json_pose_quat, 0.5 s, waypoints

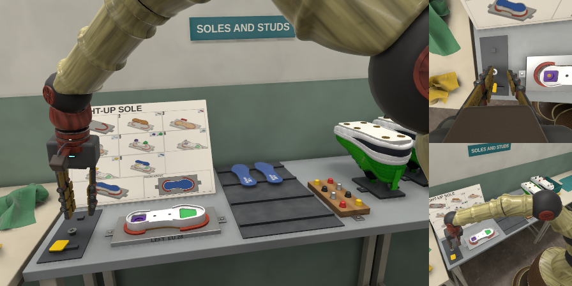R 676 361 875, 21 8 -98, -30 -94 -14, 34. Base. Camera 4 331 1202, 86 -42 -30, -45 -89 -4
{"arm": {"position": [0.676, 0.361, 0.875], "rotation": [0.055, -0.981, 0.159, -0.096], "gripper": 0.034}, "base": [0.000, 0.000, 0.000]}

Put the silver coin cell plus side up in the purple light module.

{"arm": {"position": [0.685, 0.390, 0.866], "rotation": [0.002, -0.987, 0.160, -0.002]}}
